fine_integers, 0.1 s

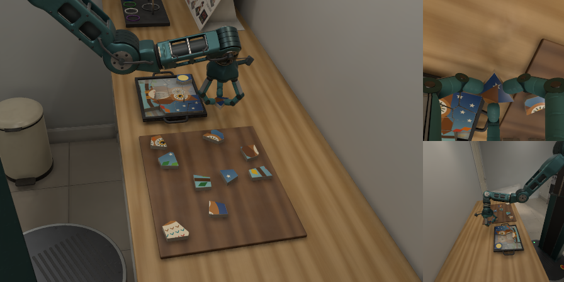R 537 -215 60, 0 -1 -100, -65 -76 0, 32, tips 0 -25 136, 20 12 136, -21 12 136. Base. Camera -249 -1008 809, 54 56 -63, 76 -65 7
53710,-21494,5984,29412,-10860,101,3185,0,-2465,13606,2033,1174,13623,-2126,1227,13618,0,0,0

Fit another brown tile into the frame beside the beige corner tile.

54432,-15622,6073,30590,-7211,-60,1701,0,-1777,13255,942,579,12994,-1027,578,12959,-6,0,2
